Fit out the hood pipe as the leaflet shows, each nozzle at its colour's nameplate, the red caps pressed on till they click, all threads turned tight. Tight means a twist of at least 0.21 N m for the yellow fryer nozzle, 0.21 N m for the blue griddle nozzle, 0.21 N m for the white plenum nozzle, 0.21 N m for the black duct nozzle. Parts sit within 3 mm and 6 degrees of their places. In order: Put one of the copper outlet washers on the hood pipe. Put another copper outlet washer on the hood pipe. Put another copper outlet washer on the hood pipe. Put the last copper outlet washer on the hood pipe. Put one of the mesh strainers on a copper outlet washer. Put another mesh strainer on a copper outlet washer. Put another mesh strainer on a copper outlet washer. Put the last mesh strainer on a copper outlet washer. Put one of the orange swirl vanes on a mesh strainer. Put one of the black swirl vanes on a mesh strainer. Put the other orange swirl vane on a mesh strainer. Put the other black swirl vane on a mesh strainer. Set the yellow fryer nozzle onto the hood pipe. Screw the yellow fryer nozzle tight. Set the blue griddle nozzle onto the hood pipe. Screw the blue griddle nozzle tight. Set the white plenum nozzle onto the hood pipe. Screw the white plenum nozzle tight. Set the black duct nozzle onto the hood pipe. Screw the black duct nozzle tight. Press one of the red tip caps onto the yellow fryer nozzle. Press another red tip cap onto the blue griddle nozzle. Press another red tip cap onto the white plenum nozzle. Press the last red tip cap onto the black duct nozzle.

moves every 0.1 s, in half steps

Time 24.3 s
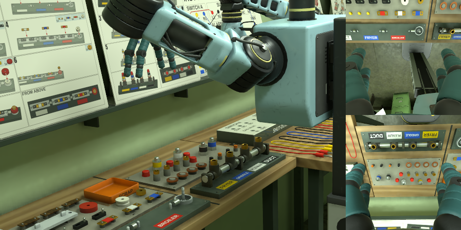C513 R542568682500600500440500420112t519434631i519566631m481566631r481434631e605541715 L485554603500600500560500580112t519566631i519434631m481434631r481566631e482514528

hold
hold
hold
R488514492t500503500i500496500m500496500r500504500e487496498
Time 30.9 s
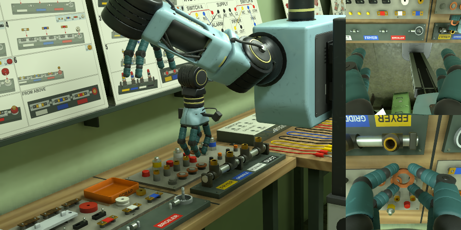C513 R513625657499600500441500420012t519486630i519515630m481514630r481485630e572562704 L484554603500600500560500580112t519566631i519434631m481434631r481566631e482514528

R588512481e540504522
R567518486e531504515
R540516491
hold
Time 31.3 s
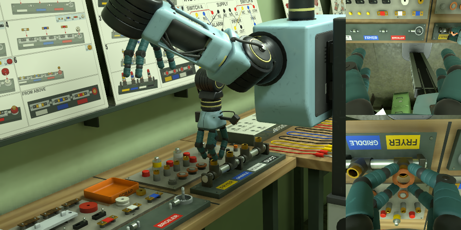C513 R523628654499600500441500420012t519486630i519515630m481514630r481485630e578563707 L484554603500600500560500580112t519566631i519434631m481434631r481566631e482514528

hold
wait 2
R503500499
R503504499
R504508497
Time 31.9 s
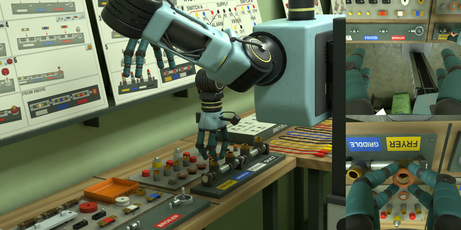C513 R524628654500600500441500420012t519486630i519515630m481514630r481485630e578563707 L484554603500600500560500580112t519566631i519434631m481434631r481566631e482514528

R503510499
R503512499
R502512501
R503514499
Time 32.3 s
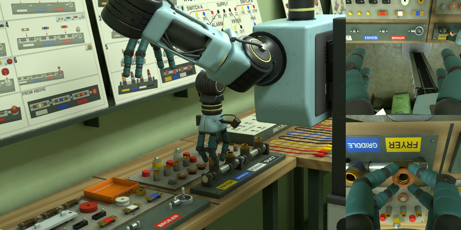C513 R524630654500600500441500420012t519486630i519515630m481514630r481485630e578564707 L484554603500600500560500580112t519566631i519434631m481434631r481566631e482514528

R503514499
R503514499
R502512501
R502510501
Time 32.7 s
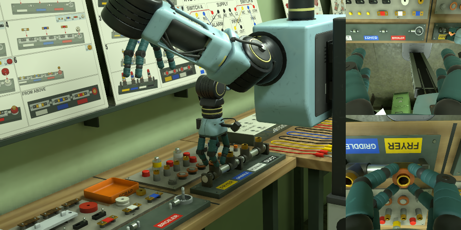C513 R524633654500600500441500420012t519486630i519515630m481514630r481485630e578565706 L484554603500600500560500580112t519566631i519434631m481434631r481566631e482514528

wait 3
Ri500496499m500497499r500504498
Rt500501500i500499500m500499500r500502500
Rt500499500i500501500m500501500r500499500
R501500498t500497500i500503500m500503500r500497500
Rt500495500i500505500m500505500r500495500
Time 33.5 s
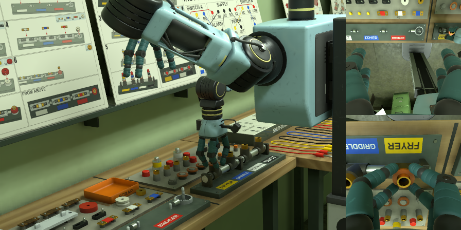C513 R524634654500600500441500420016t519484630i519516631m481516630r481484631e578566706 L484554603500600500560500580112t519566631i519434631m481434631r481566631e482514528

R501496498t500492500i500507500m500507500r500493500
R499476502r500494500
R495456506
R470450525
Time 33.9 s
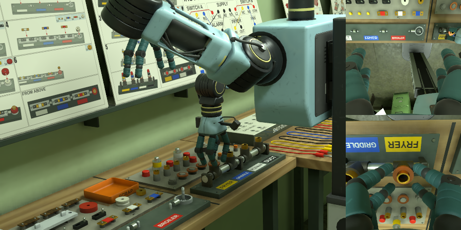C513 R523630654500600500441500420029t519477630i519523631m481523631r481477631e578564707 L484554603500600500560500580112t519566631i519434631m481434631r481566631e482514528

R445456544
R421474561t500500501
R411494568
R415526565
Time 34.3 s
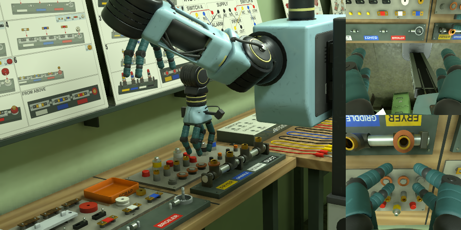C513 R511625663501600500441500420030t519476631i519523631m481523631r481477631e575562705 L484554603500600500560500580112t519566631i519434631m481434631r481566631e482514528

R425556557m500500501
R449582540e473528473
R472594524e481534475
R489588513e489532481
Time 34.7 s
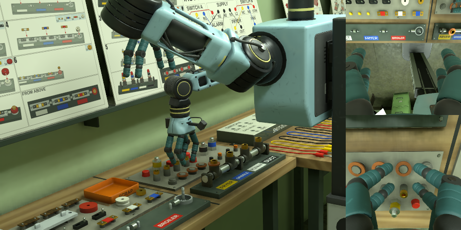C513 R501637671501600499440500420030t519477631i519523631m481523631r481477631e569566701 L484554603500600500560500580112t519566631i519434631m481434631r481566631e482514528

R497572505
R502544501
hold
R503506499
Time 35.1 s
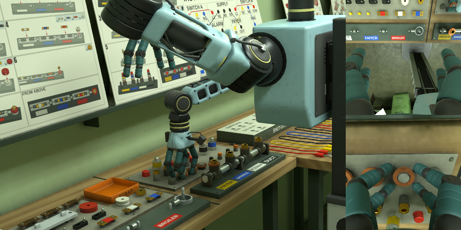C513 R500646672501600500441500420030t519477631i519523631m481523631r481477631e568570699 L484554603500600500560500580112t519566631i519434631m481434631r481566631e482514528

hold
hold
hold
Rt500506500i500490501m500494500r500511501
hold
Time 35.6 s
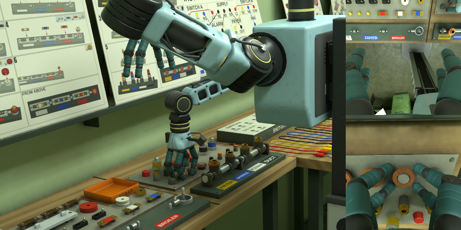C513 R500647672500600500441500420027t519478631i519522631m481522632r481478631e569570699 L484554603500600500560500580112t519566631i519434631m481434631r481566631e482514528

Rt500506499i500495500m500494499r500505500
Rt500506500i500496500m500494500r500504500
Rt500502499i500496498m500497499r500504498
Rt500504499i500491497m500493498r500509497
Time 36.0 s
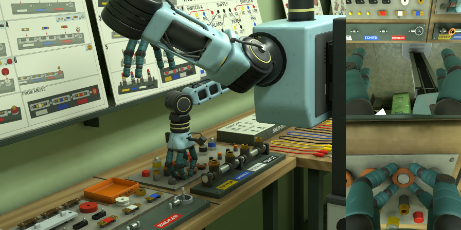C513 R500647672500600500441500420015t519484631i519516632m481516631r481485632e569570699 L484554603500600500560500580112t519566631i519434631m481434631r481566631e482514528

R502486501t499504498i500490496m500493497r500510496
R502462501i500491497r500509497
R504432500
R510406498
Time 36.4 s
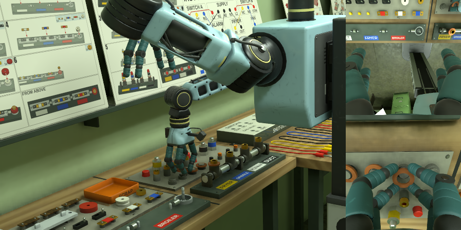C513 R500641672500600500441500420013t518485630i519514631m481515630r481486631e569568700 L484554603500600500560500580112t519566631i519434631m481434631r481566631e482514528

R531400500
R564414500
R597442503500500500500e573472547
R619468503e588476548
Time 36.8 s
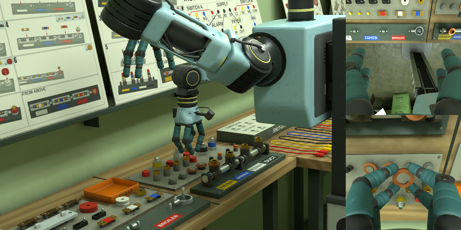C513 R509627672499600500441500420013t518485630i519514631m481515630r481486631e577562707 L484554603500600500560500580112t519566631i519434631m481434631r481566631e482514528

R626488502
R627500500
R612508499
R589518499
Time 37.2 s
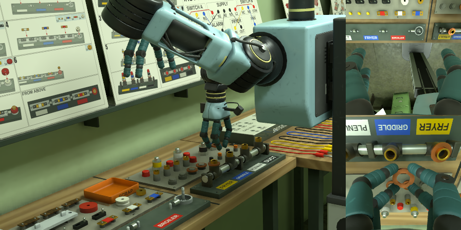C513 R530625672498600500441499419013t518485630i519514631m481515630r481486631e594559713 L484554603500600500560500580112t519566631i519434631m481434631r481566631e482514528

R558518500
R531512500
Rt500502499i500495498m500497499r500505498
R505502498
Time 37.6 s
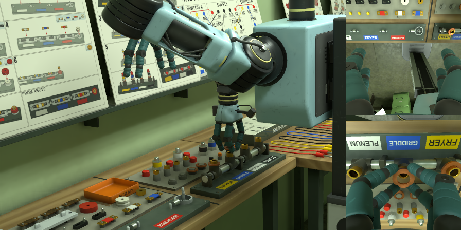C513 R537628673499600500441500420013t518485630i519514631m481515630r481486631e600560714 L484554603500600500560500580112t519566631i519434631m481434631r481566631e482514528

hold
hold
hold
R501500498
R502502496
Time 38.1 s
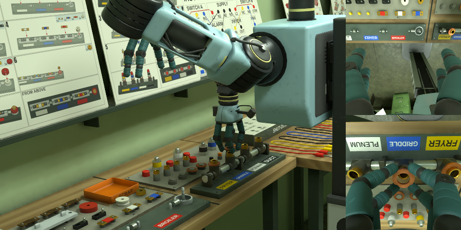C513 R537628672500600500441500420014t519485630i519515631m481515631r481486631e600560714 L484554603500600500560500580112t519566631i519434631m481434631r481566631e482514528

hold
R501504498
R501508498
R503512499
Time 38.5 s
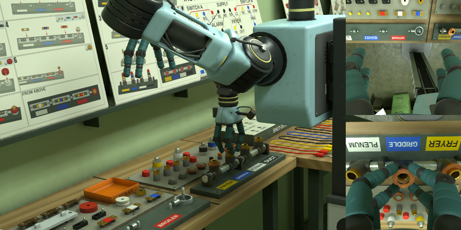C513 R537629672500600500441500420014t519485630i519515631m481515631r481486631e600561714 L484554603500600500560500580112t519566631i519434631m481434631r481566631e482514528

R503512499
R503512499
R501512498
R501514498
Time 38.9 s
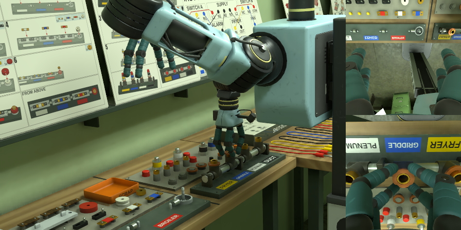C513 R537632672500600500441500420014t519485630i519515631m481515631r481486631e600562714 L484554603500600500560500580112t519566631i519434631m481434631r481566631e482514528

R501514498
R503512499
hold
hold
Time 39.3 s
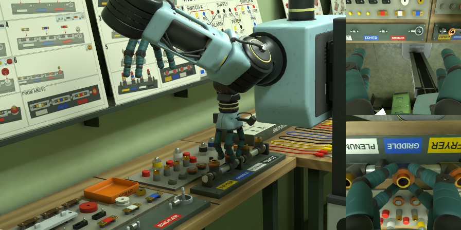C513 R537634672500600500441500420014t519485630i519515631m481515631r481486631e599562714 L484554603500600500560500580112t519566631i519434631m481434631r481566631e482514528

hold
R501500498i499495499m499496499r499505499
Rt500501499i500497499m500498499r500503499
Rt500499500i500501500m500501500r500499500
Rt500498500i500502500m500503500r500498500
Rt500496500i500504500m500505500r500496500
Rt500493500i500507500m500507500r500492500
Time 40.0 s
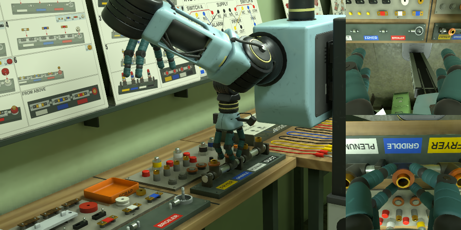C513 R537634672500600500441500420020t519481630i519518631m481519631r481483631e599563714 L484554603500600500560500580112t519566631i519434631m481434631r481566631e482514528

R502496501t500495501i500507500r500492500
R499476502m500503500r500495500
R491456505i500502500
R461450512
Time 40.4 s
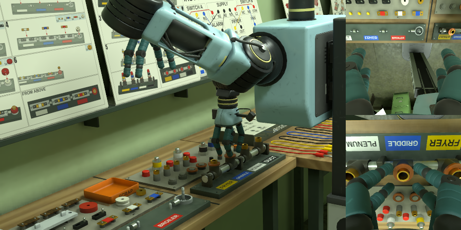C513 R536629673500600500441500420030t519477631i519523631m481523631r481476631e599561714 L484554603500600500560500580112t519566631i519434631m481434631r481566631e482514528

R429456523
R401474534
R392494538e423496480
R397524537e426508475
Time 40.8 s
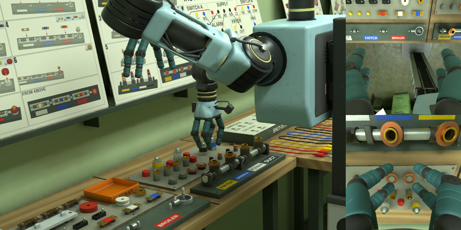C513 R519626678501600500441500419030t519477631i519523631m481523631r481476631e589560712 L484554603500600500560500580112t519566631i519434631m481434631r481566631e482514528

R409554531e430518470
R436582522
R462594515
R485588508
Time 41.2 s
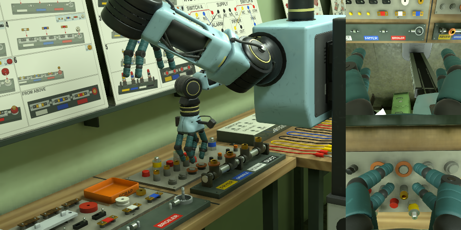C513 R508639682501600499441500420030t519477631i519523631m481523631r481476631e579564707 L484554603500600500560500580112t519566631i519434631m481434631r481566631e482514528

R496572503
R502546501
hold
hold
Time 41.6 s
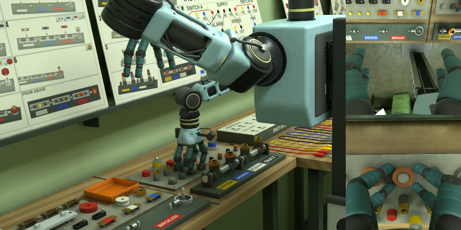C513 R508647682500600500441500419030t519477631i519523631m481523631r481476631e577569705 L484554603500600500560500580112t519566631i519434631m481434631r481566631e482514528

hold
R503500499
hold
Rt500505500i500489500m500490501r500511500
hold
Rt500505500i500495500m500495500r500506500
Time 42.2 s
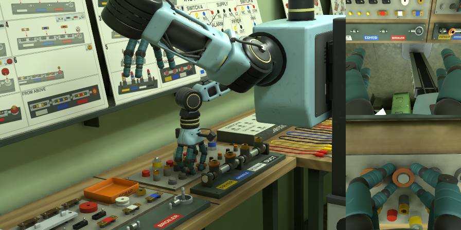C513 R508647682500600500441500420020t519481631i519517631m481517632r481483631e578569705 L484554603500600500560500580112t519566631i519434631m481434631r481566631e482514528

Rt500505500i500496500m500496500r500504500
Rt500505500i500500499m500498500r500501500
Rt500502499i500494498m500494498r500506498
Rt500504498i500489496m500490496r500511496
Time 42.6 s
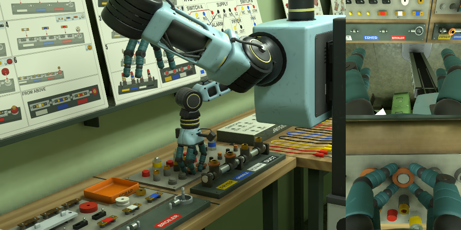C513 R508647682500600500441500420015t519484631i519516631m481515632r481485632e578569705 L484554603500600500560500580112t519566631i519434631m481434631r481566631e482514528

Rm500490496r500510496
R503486499i500491497
R503466499i500492497m500492497
R503438499
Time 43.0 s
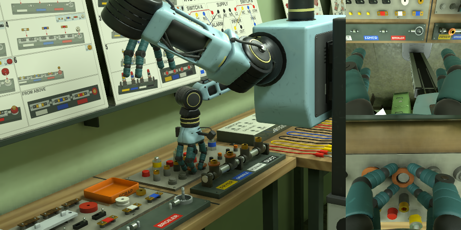C513 R508645682500600500441500420013t519484631i519514631m481513631r481486631e578568706 L484554603500600500560500580112t519566631i519434631m481434631r481566631e482514528

R504412500
R522404504
R553414510e549458531
R583436516e572462535
